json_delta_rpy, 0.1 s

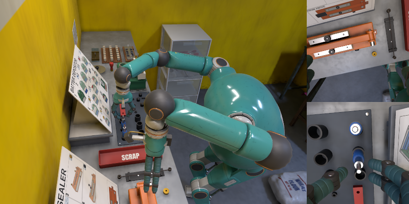R 562 54 107, 0 -1 -100, 97 25 0, 30, tips 0 -24 145, 12 23 147, -12 23 147. L 393 464 301, 0 0 -100, 0 -100 0, 126, tips 0 75 145, 12 -74 147, -12 -74 147. Base. Camera 397 858 862, 2 -78 -63, -99 -8 7

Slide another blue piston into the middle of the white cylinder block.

{"right": {"position": {"x": -0.3, "y": 0.3, "z": -10.1}}}
